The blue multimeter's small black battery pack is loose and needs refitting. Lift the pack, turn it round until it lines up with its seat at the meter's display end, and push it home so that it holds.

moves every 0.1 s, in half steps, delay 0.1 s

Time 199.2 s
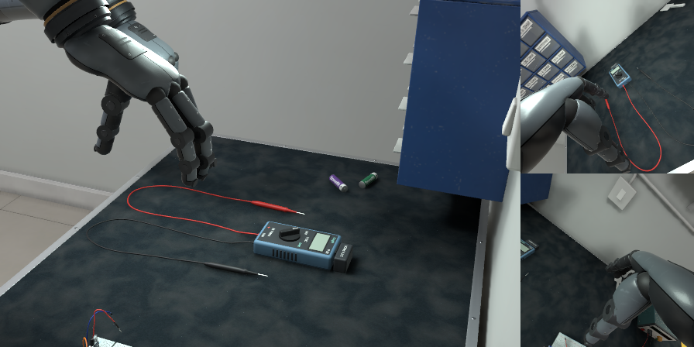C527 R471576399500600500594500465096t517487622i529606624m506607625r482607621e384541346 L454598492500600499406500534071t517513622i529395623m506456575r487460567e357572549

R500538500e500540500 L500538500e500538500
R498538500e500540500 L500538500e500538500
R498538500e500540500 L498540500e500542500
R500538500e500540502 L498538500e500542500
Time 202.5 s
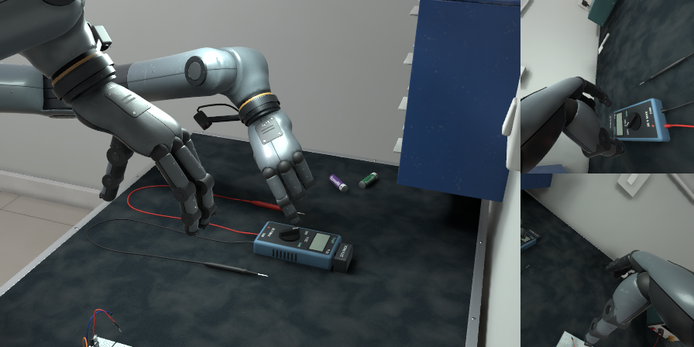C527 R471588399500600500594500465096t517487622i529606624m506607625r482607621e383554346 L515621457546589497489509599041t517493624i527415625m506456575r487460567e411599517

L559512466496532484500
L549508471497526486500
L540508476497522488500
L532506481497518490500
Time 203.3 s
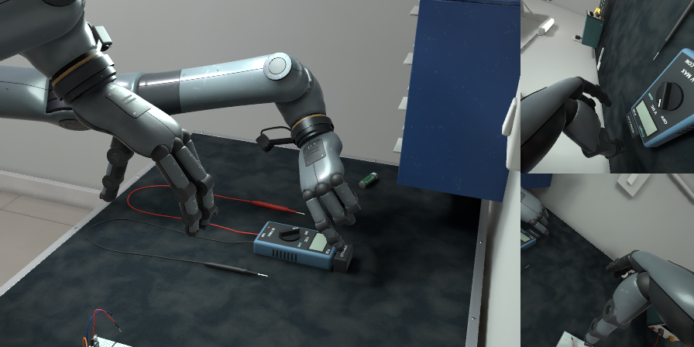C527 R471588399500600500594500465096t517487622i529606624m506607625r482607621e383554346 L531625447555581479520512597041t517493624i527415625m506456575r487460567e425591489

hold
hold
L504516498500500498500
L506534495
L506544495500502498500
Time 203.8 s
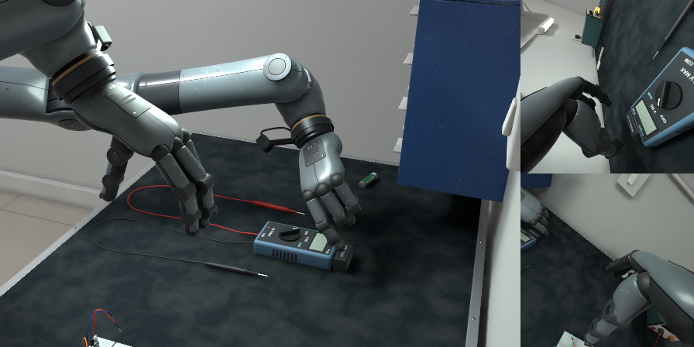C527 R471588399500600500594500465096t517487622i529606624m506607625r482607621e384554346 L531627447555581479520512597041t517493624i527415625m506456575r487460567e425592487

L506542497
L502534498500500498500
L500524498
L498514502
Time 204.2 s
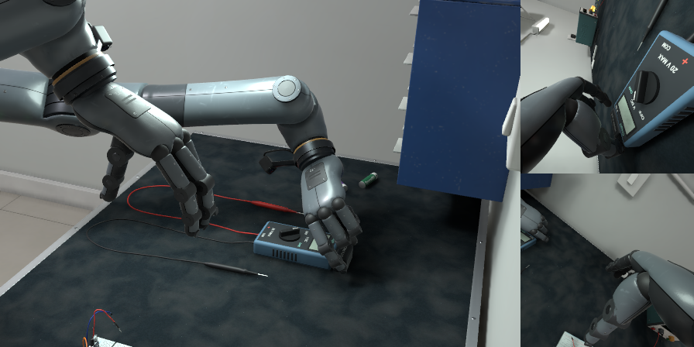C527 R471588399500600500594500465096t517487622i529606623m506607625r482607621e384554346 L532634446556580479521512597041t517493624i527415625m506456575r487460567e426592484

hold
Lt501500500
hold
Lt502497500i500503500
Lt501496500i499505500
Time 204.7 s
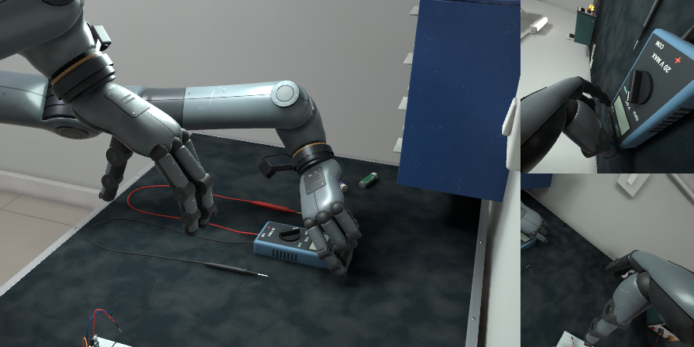C527 R471588399500600500594500465096t517487622i529606623m506607625r482607621e383554346 L532636446556580479521511597040t516492623i527415625m506456575r487460567e426593484

hold
L500506500t501497500i500505500
Lt501497500i499505500
Li499505500
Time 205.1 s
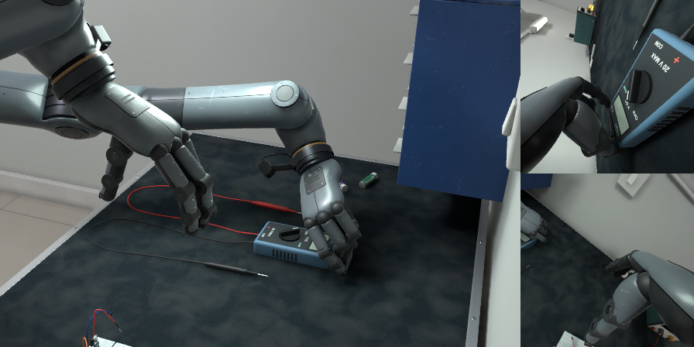C527 R471588399500600500594500465096t517487622i529606624m506607625r482607621e384554346 L532636446556580479521511597034t515489623i526421625m506456575r487460567e426593484

Lt501496500i499505500
Li500505500
L500504498t502495500i500505500
Li500505500
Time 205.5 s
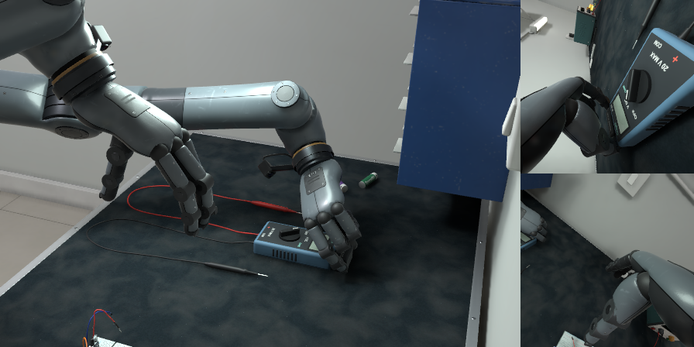C527 R471588399500600500594500465096t517487622i529606624m506607625r482607621e384554346 L532636446556580479521511597030t515487623i526427625m506456575r487460567e426593484

Lt502497500
Lt502489499i499510497m500500498r500500498
Lt503481498i499517495m500500497r500500497
Lt503479497i498518494m500500497r500500497
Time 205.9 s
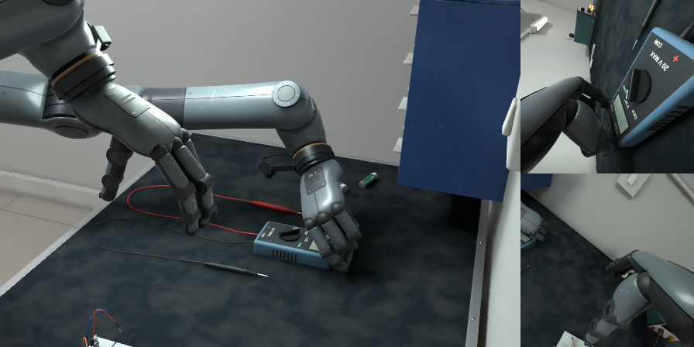C527 R471588399500600500594500465096t517487622i529606624m506607625r482607621e383554346 L532636446556580479521511597027t515486623i526430625m506456574r487460566e426593484

Lt504478497i499518495m500500497r500500497
Lm500500497r500500497
Lt505478497m500500497r500500497
Lm500500497r500500497
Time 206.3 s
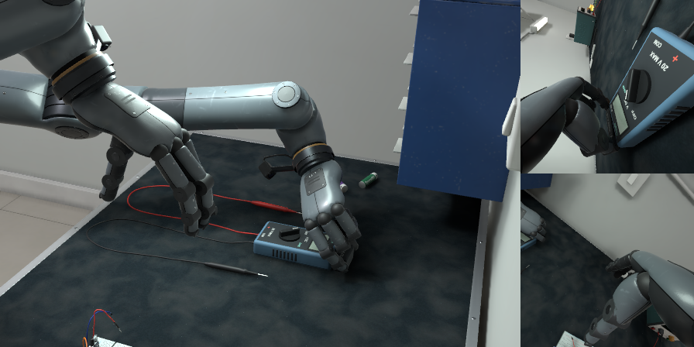C527 R471588399500600500594500465096t517487622i529606624m506607625r482607621e383554346 L532636446556580479521511597026t514486623i526430625m506456569r487460561e426593484

hold
L500498500i498519495m500500497r500499497
L502482500500494500500
L504460498500486500500m500500497
L501442494500470500500t504485498i499514496r500499499
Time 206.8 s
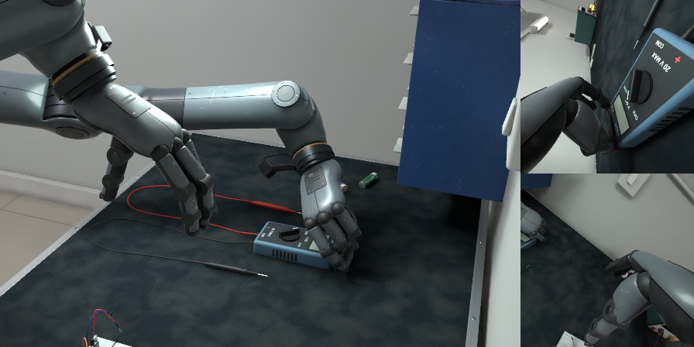C527 R471588399500600500594500465096t517487622i529606623m506607625r482607621e383554346 L533634446556580480518511598026t514485623i526429625m506456566r487459558e425595487

L495438486500456500500t504491499i499509498m500499498
L490456477500446498500t504490499i499510498r500499499
L487474467500438498500t503487499i499512497r500499499
L484490461500436498500t502484498i499514496
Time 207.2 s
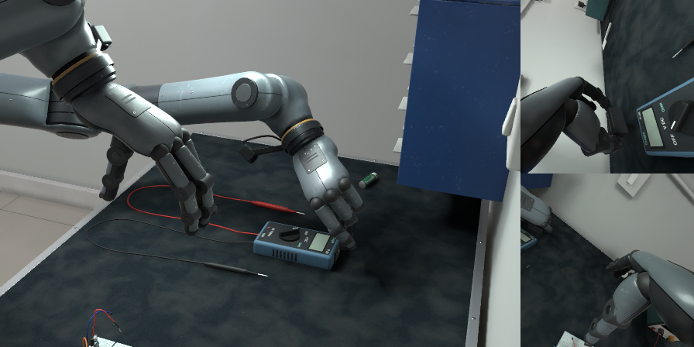C527 R471588399500600500594500465096t517487622i529606624m506607625r482607621e383554346 L531623443560580501485511598027t516486624i526429625m506455563r486458557e420601499

L482494460500434498500t502482497i499516495
L482500462498432498500t502481497i499518495
L486502463500432498500t503479496i499520494
L486508463500432498500
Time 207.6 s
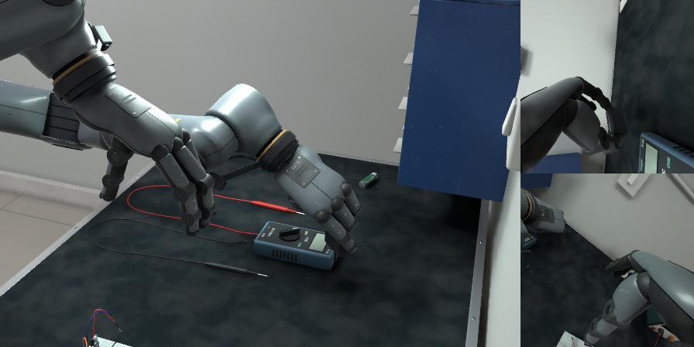C527 R471588399500600500594500465096t517487622i529606624m506607625r482607621e383554346 L528623436552580528440511579026t515485623i526429625m506455563r486457556e420607492

L487514467502434498500
L489526473502436498500
L492536479502440498500
L495542488502454500500
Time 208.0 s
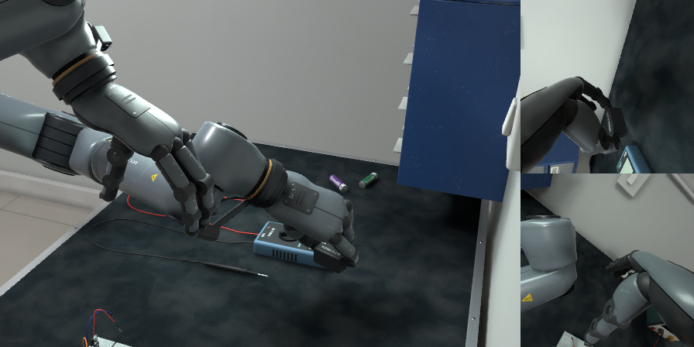C527 R471588399500600500594500465096t517487622i529606624m506607625r482607621e383554346 L525627430535580549411512544026t515485623i526429625m506455563r486457556e422608475

L498544496500468500500
L500538502500478500500
L500530500500486500500t503486498i499514496
L500514498t503491499i499509498
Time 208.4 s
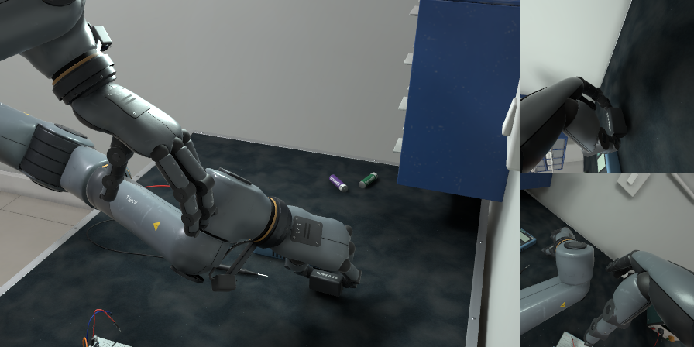C527 R471588399500600500594500465096t517487622i529606624m506607625r482607621e383554346 L524635430524580555404512524026t515485623i526429625m506455563r486457556e421608467

L500504500
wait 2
Lt502495500i500505499
Lt499500500i500501500
Lt500501500i500499500
Lt500502500i500499500
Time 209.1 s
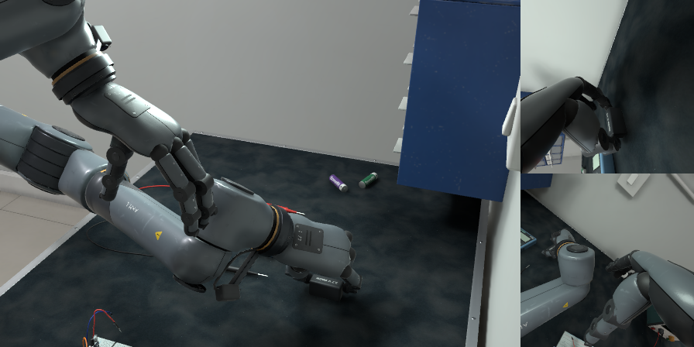C527 R471588399500600500594500465096t517487622i529606624m506607625r482607621e384554346 L524636430522580556403512522029t514487623i526428625m506455563r486457556e421608466

Li500498500
Lt500503500i500497500
Lt501506500i501490500m500501504r500501504
Lt502504500m500500506r500503506
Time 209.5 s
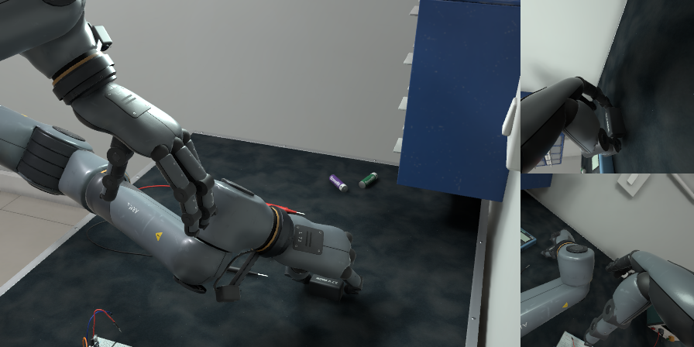C527 R471588399500600500594500465096t517487622i529606624m506607625r482607621e383554346 L524637430522580556403512522034t514490623i526423625m506455564r486457557e421608466

Lt502501500m500500506r500502507
Lt502499500m500500506r500501506
Lm500501505r500500504
Lm500501504r500500503
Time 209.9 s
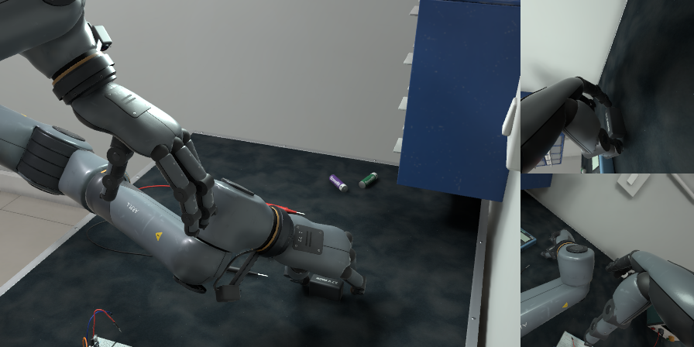C527 R471588399500600500594500465096t517487622i529606624m506607625r482607621e383554346 L524637430522580556403512522038t516491623i527417625m506456572r487460564e421608466

L500500500498498502500
L500498502490500505500
L500498502483500508500
L500498504475500509500
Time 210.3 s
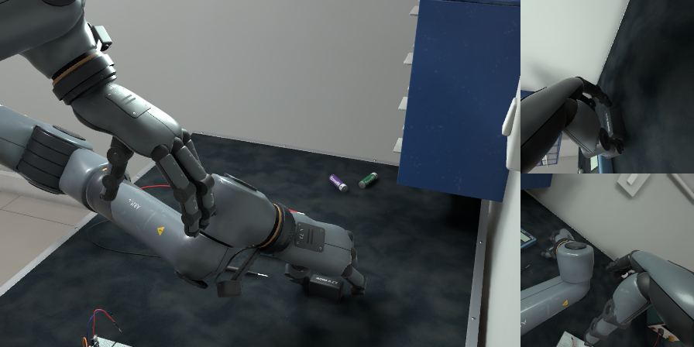C527 R471588399500600500594500465096t517487622i529606624m506607625r482607621e383554346 L524637430519584550403510521038t517491623i527417625m506457574r487460567e421608467

L500498504471500511500e500498524
L501498506467502513500
L501498506465502514500
L503498506465500514500
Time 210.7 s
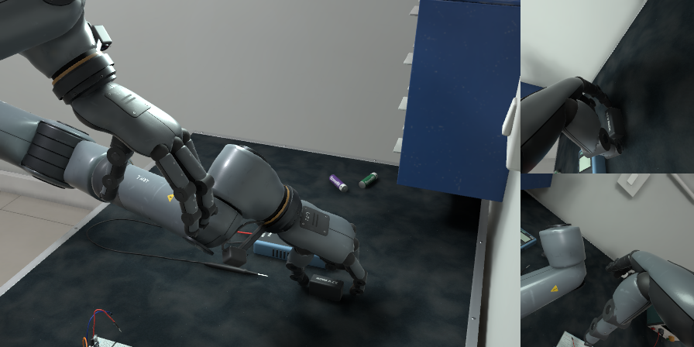C527 R471588399500600500594500465096t517487622i529606624m506607625r482607621e383554346 L524637430512595529402506520038t517491623i527417625m506457574r487460567e421608471

L502498504465500514500
L500500504465500514500
L500500504465502514500
L502500504467502513500
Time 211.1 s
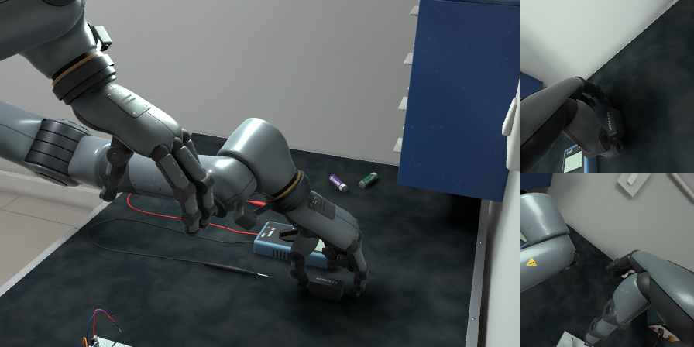C527 R471588399500600500594500465096t517487622i529606623m506607625r482607621e384554346 L524637430504600507402502519038t517491623i527417625m506457574r487460567e421609474

L503500506465500514500
L501502506465500514500
L500502504467500511500
L500502504471502511500
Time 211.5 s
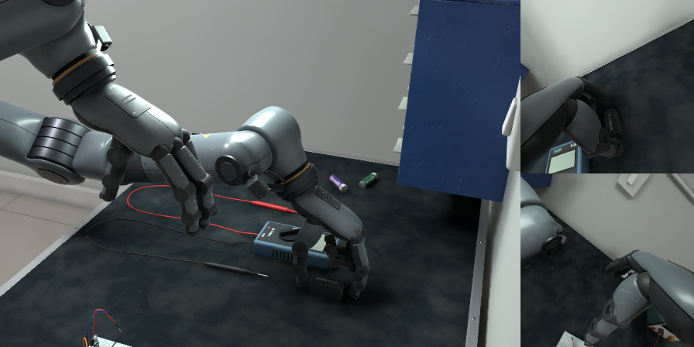C527 R471588399500600500594500465096t517487622i529606624m506607625r482607621e383554346 L524637430494598481402498519038t517491623i527417625m506457574r487460567e421609476

L500502502477502510500
L502500502483500508500
L500500500488500505500
hold
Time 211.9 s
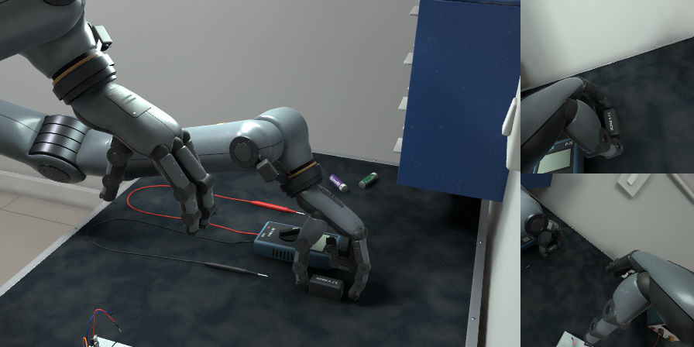C527 R471588399500600500594500465096t517487622i529606624m506607625r482607621e383554346 L524637430488593466402495521038t517491623i527417625m506457574r487460567e421608476

hold
hold
L502500502t500496500i499505500
L504500504500502500500
Lt500496500i499505500
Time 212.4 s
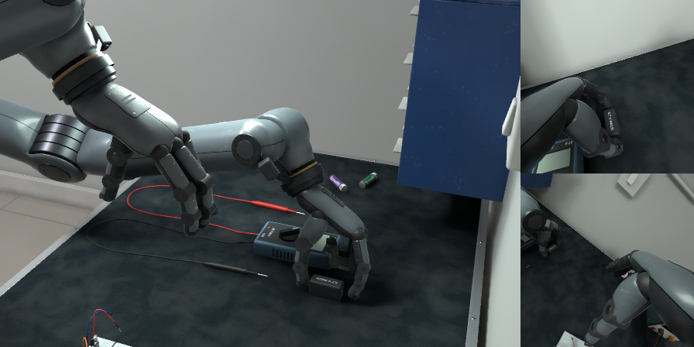C527 R471588399500600500594500465096t517487622i529606623m506607625r482607621e383554346 L524637430487593465402494521035t517489623i527419625m506457574r487460567e422608476

Lt500496500i499505500
Li499505500
Lt500497500i499505500
Lt500496500i499505500
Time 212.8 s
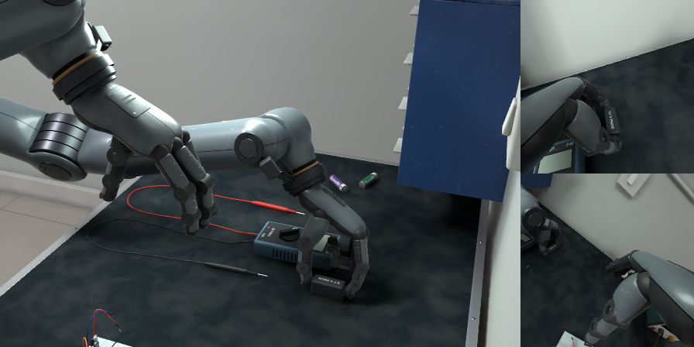C527 R471588399500600500594500465096t517487622i529606624m506607625r482607621e383554346 L525637430487593465403494522028t517485623i526426625m506457574r487460567e422607476

Li500504499
Lt501489499i499511498m500500498r500500498
Lt502481497i499517495m500500497r500500497
Lt502480496i499518495m500500497
Lt502479496i498520495m500500497r500500497
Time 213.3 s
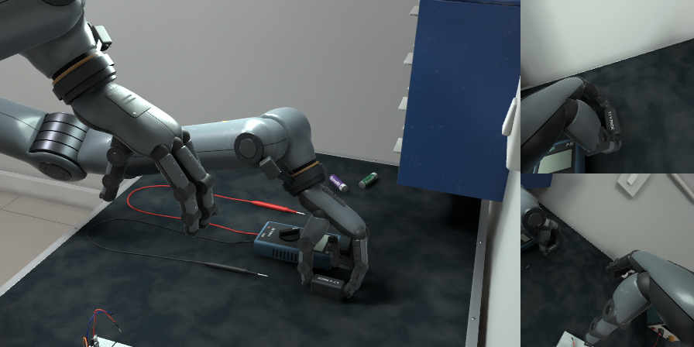C527 R471588399500600500594500465096t517487622i529606624m506607625r482607621e383554346 L525637430487593465403494522026t516484623i526427625m506456573r487460565e422607476

Lm500500497r500500497
Lt504480497m500500497
Lm500500497r500500497
hold
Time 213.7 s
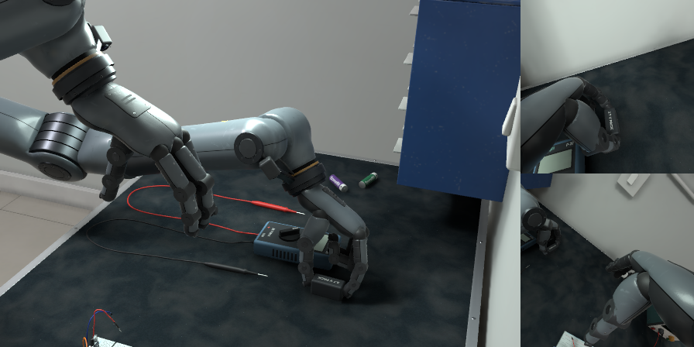C527 R471588399500600500594500465096t517487622i529606623m506607625r482607621e383554346 L525637430487593465403494522025t515483623i526428625m506456569r487460561e422607476

Lm500500497r500499497
hold
L500496500
L500480500500494500500m500499498r500499499
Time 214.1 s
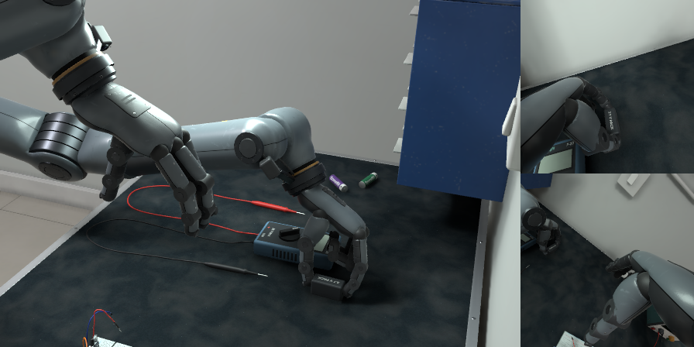C527 R471588399500600500594500465096t517487622i529606624m506607625r482607621e384554346 L525637430487593465403494522025t515483623i526428625m506456565r487459558e422607476

L500458502500484500500
L501444508500470500500
L503442514500456498500
L508458521500442500500
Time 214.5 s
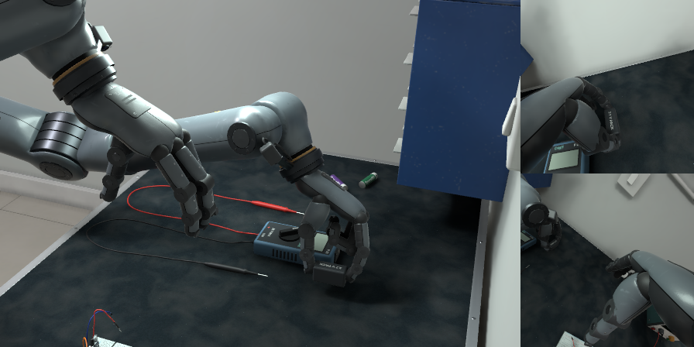C527 R471588399500600500594500465096t517487622i529606624m506607625r482607621e383554346 L525628432493593463400495506025t515483623i526428625m506455564r487458557e421608477

L511478529500436500500
L513490531500434500500
L515496531502432500500
L515498531502432500500
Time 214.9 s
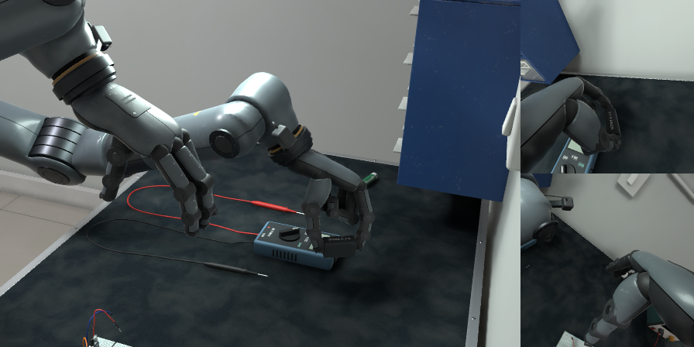C527 R471588399500600500594500465096t517487622i529606624m506607625r482607621e383554346 L528623437508592463406494466025t515483623i526428625m506455564r487458557e421610476

L515502529502430500500
L515508529502432500500
L515512527502432500500t505479496r500499499
L513520525500434500500
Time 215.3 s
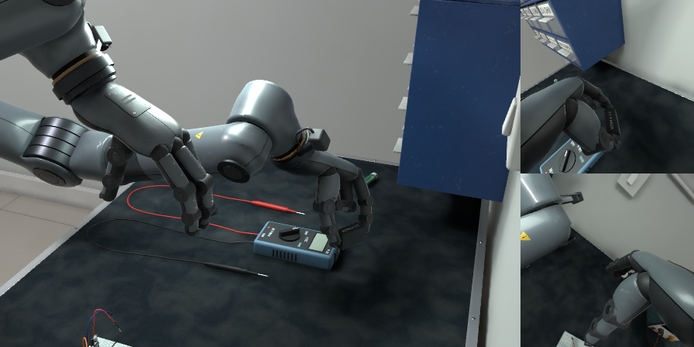C527 R471588399500600500594500465096t517487622i529606624m506607625r482607621e383554346 L532624445526593473439494421025t515483623i526428625m506455564r487458557e423604467

L510530519500438500500
L503538514502454500500
L499542506502470500500
L496540502502482500500
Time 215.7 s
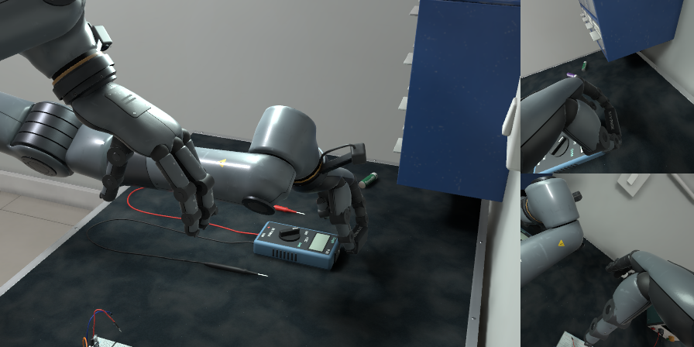C527 R471588399500600500594500465096t517487622i529606623m506607625r482607621e383554346 L534631448534593485474494404026t517483624i526428625m506455564r486457556e424593454

L496526500502488500500e495476474
L496512500e497490488
L498504504500498500500e500498496
Le500500498
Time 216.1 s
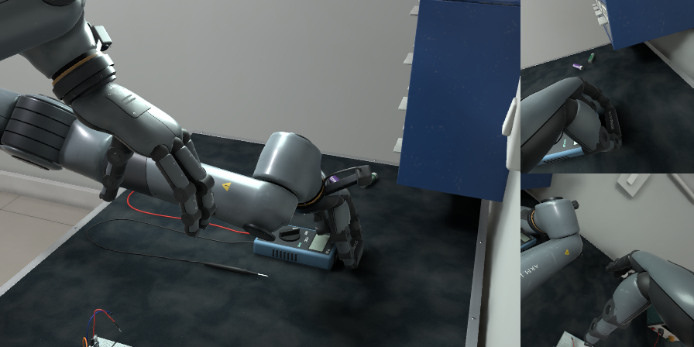C527 R471588399500600500594500465096t517487622i529606624m506607625r482607621e383554346 L534636449535593489482495402026t517483624i526428625m506455564r486457556e423590451

hold
L500498498
hold
L498500498
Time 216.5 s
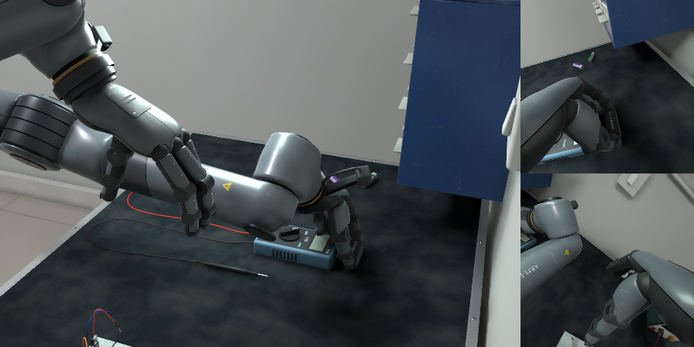C527 R471588399500600500594500465096t517487622i529606623m506607625r482607621e384554346 L534636449535593488482495402026t517483624i526428625m506455564r486457556e423590450

L494504497500502502500
L488502503498500500500e499546530
L487500509
L491500511
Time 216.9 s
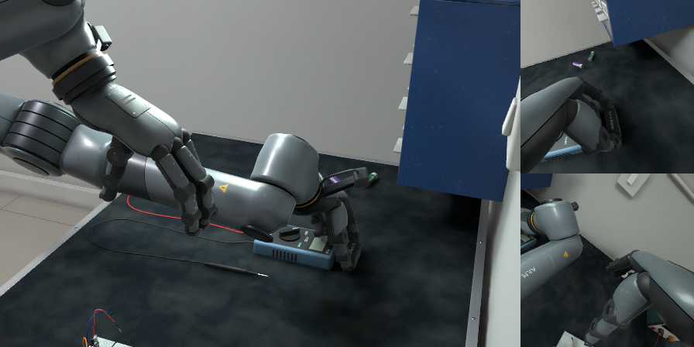C527 R471588399500600500594500465096t517487622i529606624m506607625r482607621e383554346 L532636448535593488481494402026t517483624i526428625m506455564r486457556e423595454

L496504504
L498506500
hold
hold
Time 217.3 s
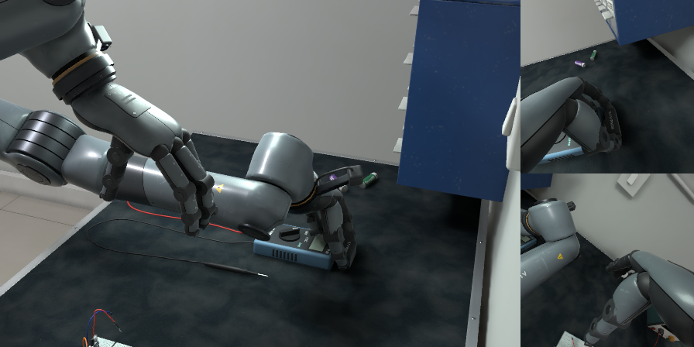C527 R471588399500600500594500465096t517487622i529606624m506607625r482607621e384554346 L531637450535593488482494402026t517483624i526428625m506455564r486457556e423599456

hold
L500500502
L500500504
hold
hold
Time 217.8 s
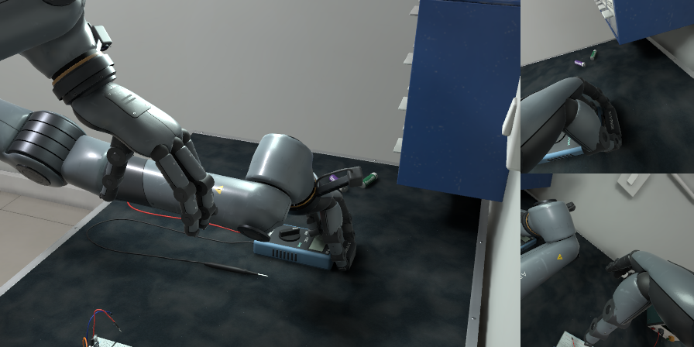C527 R471588399500600500594500465096t517487622i529606624m506607625r482607621e384554346 L531637450535593488482494402026t517483624i526428625m506455564r486457556e423599457

hold
L498496500500498500500
L496496502
L496500502500498500500
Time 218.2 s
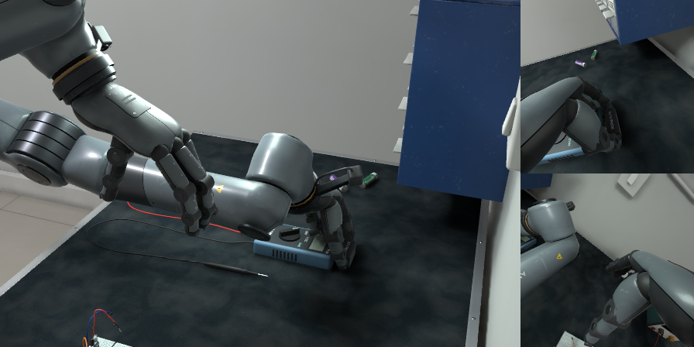C527 R471588399500600500594500465096t517487622i529606624m506607625r482607621e384554346 L531637450535593488483494402026t517483624i526428625m506455564r486457556e423599457

L498506502
hold
hold
R500500500 L496510500
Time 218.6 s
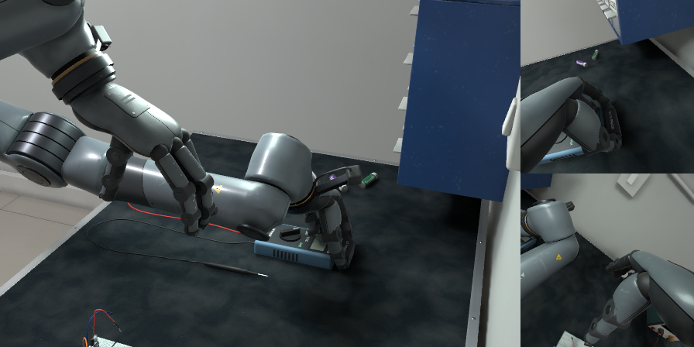C527 R471588399500600500594500465096t517487622i529606624m506607625r482607621e384554346 L531637451536593488483494402026t517483624i526428625m506455564r486457556e423600457

L494514503
L492520505
L490528505
L488534505t501480496
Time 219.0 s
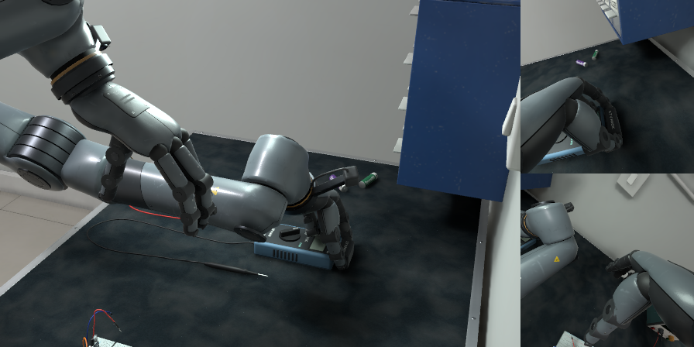C527 R471588399500600500594500465096t517487622i529606624m506607625r482607621e383554346 L530637451537592488482494402026t518483624i526427625m506455564r486457556e422602458

L489540507
L489542507
L487546507
R504502502
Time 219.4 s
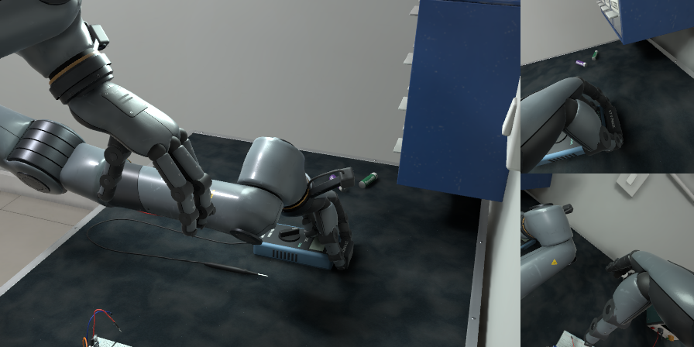C527 R471588398500600500594500465096t517487622i529606624m506607625r482607621e383554346 L530638451538592488481495402025t519483623i526427625m506455564r486457556e422604460

hold
L489546509
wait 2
L491536507
L495528507
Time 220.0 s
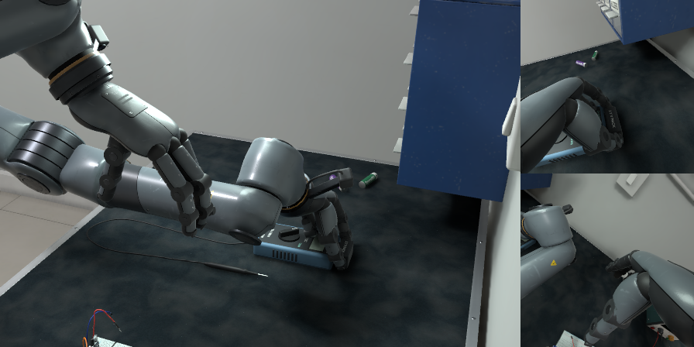C527 R471588398500600500594500465096t517487622i529606624m506607625r482607621e383554346 L530638451538592488481495402026t520483623i526427625m506455564r486457556e422604460

L500518502
L502512500
L502506500
L504500500
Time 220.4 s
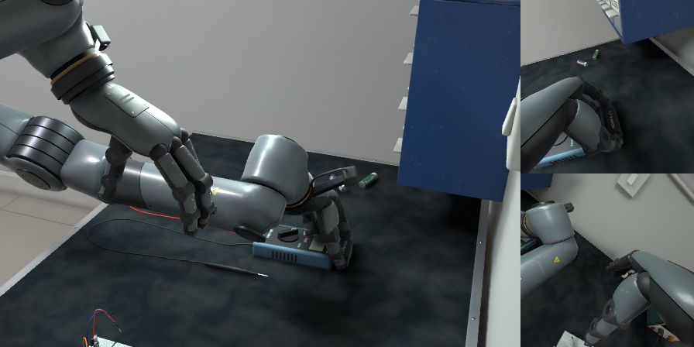C527 R471588399500600500594500465096t517487622i529606624m506607625r482607621e384554346 L530637451536592488483494402026t518484623i526428625m506455564r486457556e422602458

R500500502 L502496500
R500500502 L500494500
R500500500 L500490498
L502490498t504480496
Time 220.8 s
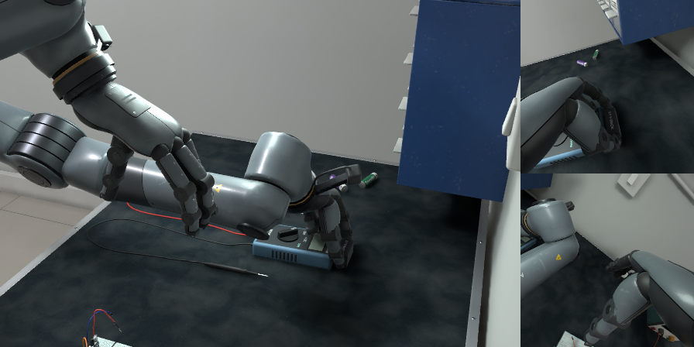C527 R471588399500600500594500465096t517487622i529606624m506607625r482607621e384554346 L530636451535593488483494402025t516483623i526428625m506455564r486457556e423600457

L500494498
hold
hold
L500498502
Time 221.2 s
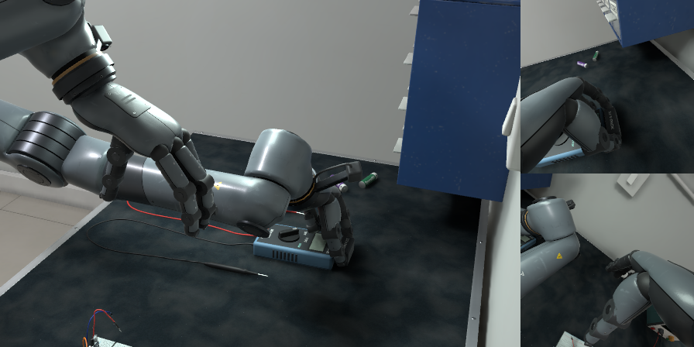C527 R471588399500600500594500465096t517487622i529606624m506607625r482607621e383554346 L530636450535593488483494402025t517483623i526427625m506455564r486457556e423600457

Lt505480496
hold
hold
hold
hold
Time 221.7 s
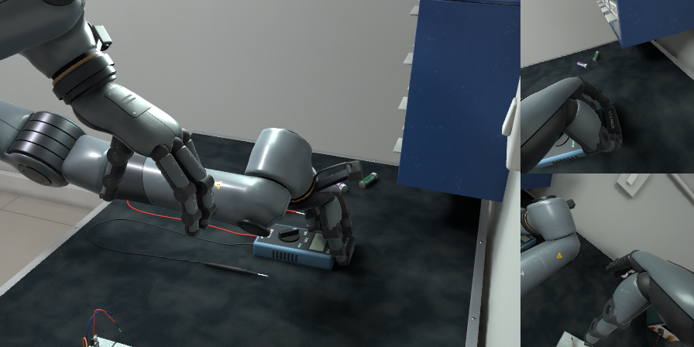C527 R471588399500600500594500465096t517487622i529606623m506607625r482607621e383554346 L531636450535593488483494402026t518483623i526427625m506455564r486457556e423599457

L500478500500498500500
L502464500502496500500
L502482500
L502514500500498500500
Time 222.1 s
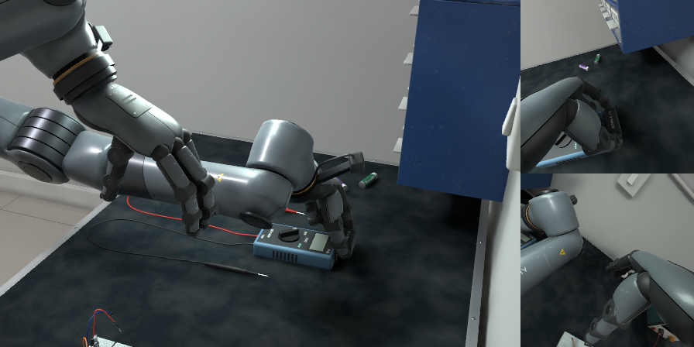C527 R471588399500600500594500465096t517487622i529606624m506607625r482607621e384554346 L531631451536593489484494401026t518483623i526427625m506455564r486457556e423597456

L500528500
L498524500
L496516502
L496508502
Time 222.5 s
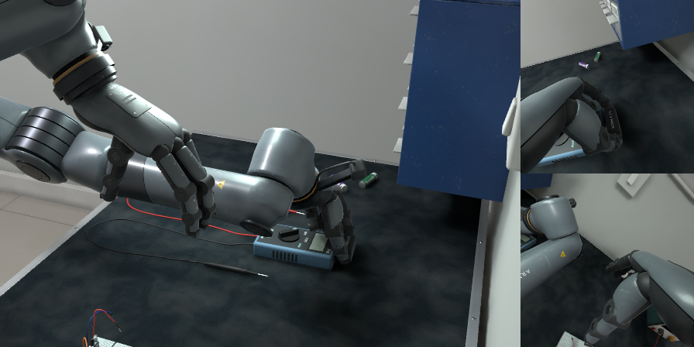C527 R471588399500600500594500465096t517487622i529606624m506607625r482607621e384554346 L531636451536593489485494401026t518483623i526427625m506455564r486457556e423597455

L496506500
L498508500t505480496i498521494
hold
hold
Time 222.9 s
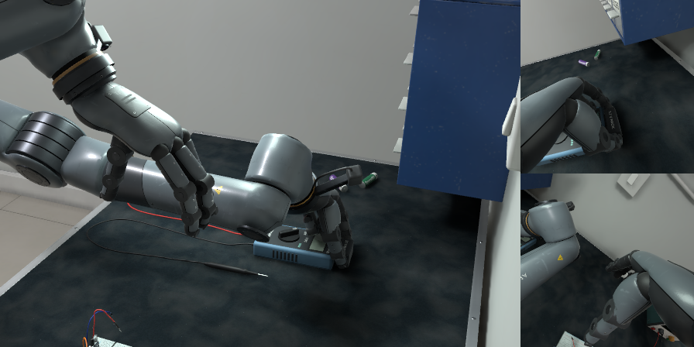C527 R471588399500600500594500465096t517487622i529606624m506607625r482607621e384554346 L530637451536593489485494401026t519483623i526427625m506455564r486457556e423599456

L496508502
L494514503
L494520505
L492528505
